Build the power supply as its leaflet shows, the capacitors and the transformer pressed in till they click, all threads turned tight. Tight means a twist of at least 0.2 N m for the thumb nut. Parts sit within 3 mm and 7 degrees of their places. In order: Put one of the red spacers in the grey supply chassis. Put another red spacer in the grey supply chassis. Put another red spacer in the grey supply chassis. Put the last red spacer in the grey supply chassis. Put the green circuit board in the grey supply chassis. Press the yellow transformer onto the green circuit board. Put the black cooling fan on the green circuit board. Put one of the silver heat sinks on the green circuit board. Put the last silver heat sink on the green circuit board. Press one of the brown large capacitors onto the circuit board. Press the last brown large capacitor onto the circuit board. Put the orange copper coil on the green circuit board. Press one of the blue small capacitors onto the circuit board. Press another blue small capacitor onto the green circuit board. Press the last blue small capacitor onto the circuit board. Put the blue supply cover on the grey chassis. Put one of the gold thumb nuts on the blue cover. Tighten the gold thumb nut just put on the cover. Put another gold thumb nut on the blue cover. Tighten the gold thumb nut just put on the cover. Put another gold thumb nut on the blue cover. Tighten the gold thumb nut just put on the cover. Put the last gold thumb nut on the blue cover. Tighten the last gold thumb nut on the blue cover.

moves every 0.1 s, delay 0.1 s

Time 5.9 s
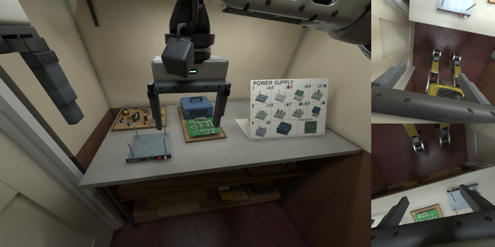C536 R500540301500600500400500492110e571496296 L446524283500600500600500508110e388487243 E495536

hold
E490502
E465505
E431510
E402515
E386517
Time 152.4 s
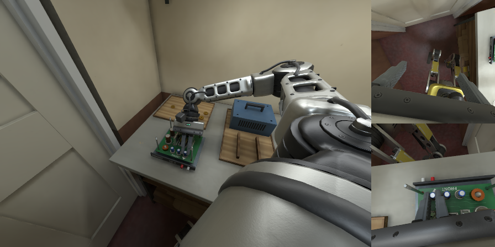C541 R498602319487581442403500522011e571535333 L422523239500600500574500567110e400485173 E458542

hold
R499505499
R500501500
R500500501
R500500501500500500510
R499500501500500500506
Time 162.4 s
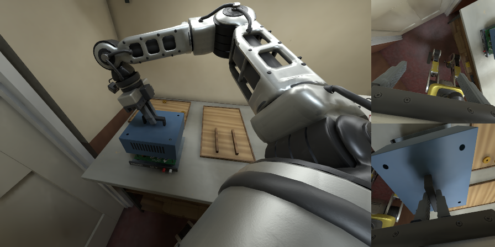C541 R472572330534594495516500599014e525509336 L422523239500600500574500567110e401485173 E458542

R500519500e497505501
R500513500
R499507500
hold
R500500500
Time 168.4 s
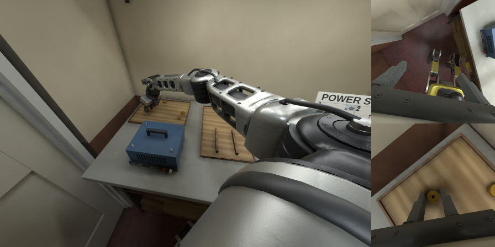C541 R443608400462588527559500581027e514541336 L422523239500600500574500567110e401485173 E458542

hold
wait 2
R500498500
R500493500
R500480500
R500466499
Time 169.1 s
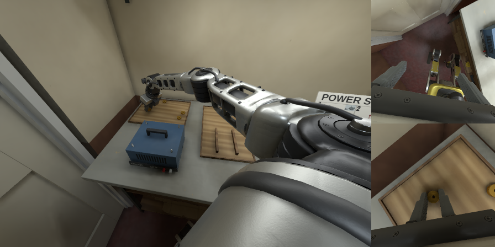C541 R443606400462588527559500581024e515540337 L422523239500600500574500567110e401485173 E458542

R501453496500499500500
R501449490500495500500
R503459471500487500500
R505473451500478500500
R508487437499471500500
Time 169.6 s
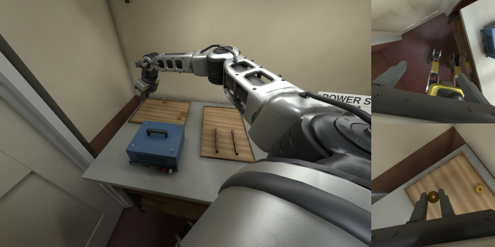C541 R444584391459588523547500588024e525527340 L422523239500600500574500567110e401485173 E458542

R509495429499467500500e540494501
R509500424499466500500e532498500
R510501422499465500500e525500499
R510501423499465500500e518502499
R511501424499465500500e511502499
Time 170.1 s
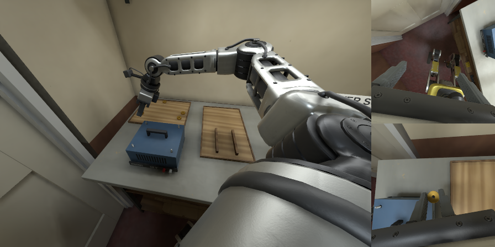C541 R449581353453588496489499599024e544524340 L422523239500600500574500567110e401485173 E458542

R510501431499468500500
R509501440499473500500
R507501456499480500500
R504501472500487500500
R502500486500493500500
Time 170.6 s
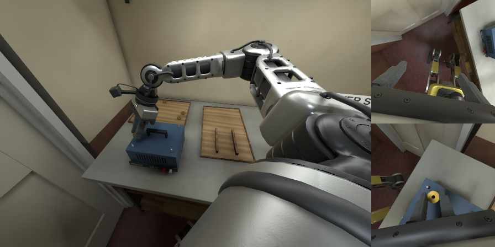C541 R454581322461588474445500583024e547525340 L422523239500600500574500567110e401485173 E458542

hold
hold
hold
hold
R492505495
R485508491500501500500
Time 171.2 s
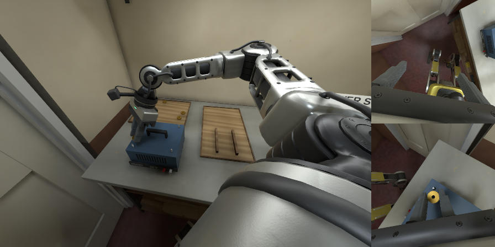C541 R454581320462588473441500581024e547525340 L422523239500600500574500567110e401485173 E458542

R488506493
hold
R500500500
hold
hold
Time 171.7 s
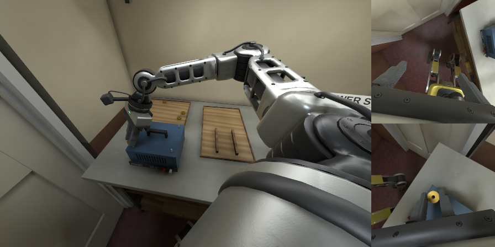C541 R450584318462588473442500582024e542526341 L422523239500600500574500567110e401485173 E458542

R500502500
R500504500
R500506500
R500506500
R500506500
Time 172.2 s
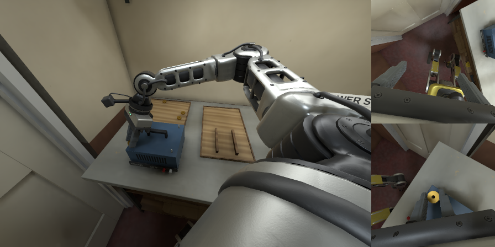C541 R450585318462588473442500582024e542526341 L422523239500600500574500567110e401485173 E458542

R500506500
R500505500
R500503500
R500500500
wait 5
R500500500500500500510
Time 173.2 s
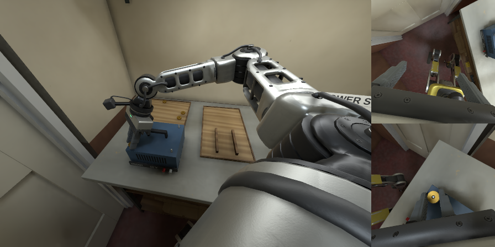C541 R450587318462588473442500582024e542527341 L422523239500600500574500567110e401485173 E458542

hold
hold
hold
R500500500504489496500
R501501500510470490500
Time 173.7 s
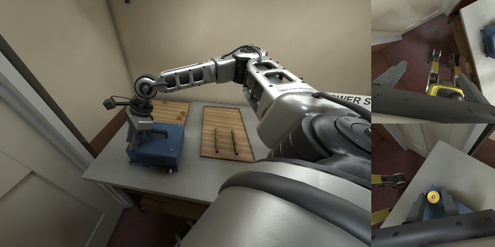C541 R450587318463589473441500581034e542528341 L422523239500600500574500567110e401485173 E458542

R501501499515455487500
R502502499518450488500
R502502501521450492500e464486493
R502502503522450496500
R501501503517450500500
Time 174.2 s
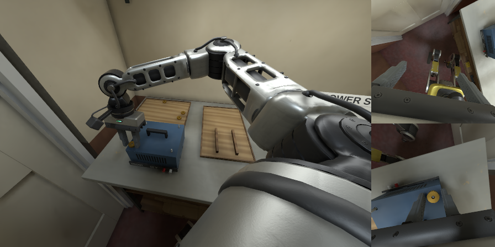C541 R451588318498599489401500510034e523523339 L422523239500600500574500567110e401485173 E458542

R500500502508450501500
R500500501502450500500
R500501500500450500500e500500500
R500501500499450500500
R500500500499450500500
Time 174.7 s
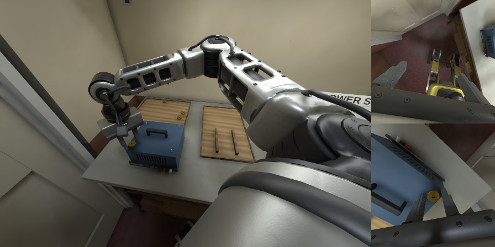C541 R451588318501600500432501427034e519521338 L422523239500600500574500567110e401485173 E458542

R500500500500457500500
R500500500500470500500
R500500500500483500500
hold
hold
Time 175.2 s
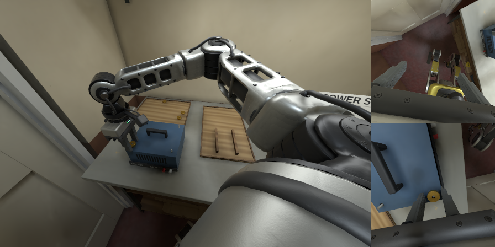C541 R451588318500600500483500401034e519523338 L422523239500600500574500567110e401485173 E458542

R500500500500500500500
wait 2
R500500500500524500466
R500500500500549500500e498496499
R500500500500559500500
R500500500500559500500
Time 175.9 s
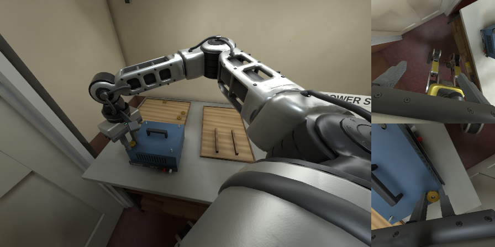C541 R451589318501600500442500419025e519522338 L422523239500600500574500567110e401485173 E458542

R500500500501559500500
R500500500501559500500e499494499
R500500500500559500500
R500500500500560500500
R500500500501560500500
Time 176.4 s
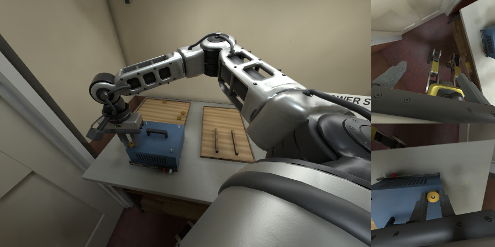C541 R451589318500600500400500503025e519520338 L422523239500600500574500567110e401485173 E458542

R500499500501559500500e500494499
R500499500500559500500
R500500500500559500500
R500500500501560500500e500494499
R501500500501560500500
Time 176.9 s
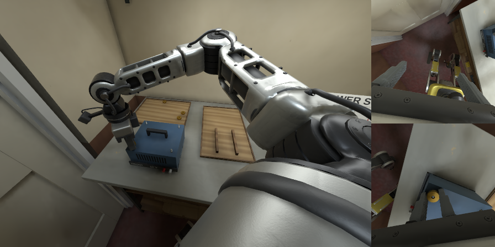C541 R451589318500600500456500590025e519519337 L422523239500600500574500567110e401485173 E458542

R501500500501559500500
R501500500501559500500e498493498
R501500500501559499500
R500500500500559499500
R500500500500560499500
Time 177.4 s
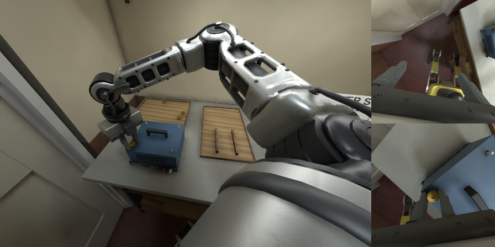C541 R451589318500600500568500573025e519516337 L422523239500600500574500567110e401485173 E458542

R500500500501560499500
R500500500501559499500e498491497
R500500500501559500500
R500500500500559500500
R500499500500557499500
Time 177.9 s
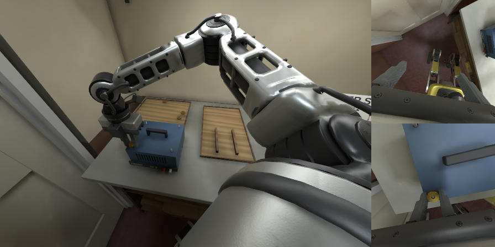C541 R451588318500600500599500484025e518512336 L422523239500600500574500568110e401485173 E458542

R500499500500543500500
R500499500500522500510
R500499500500487500500
R500500500500456500500e500502501
R500501500500442500500
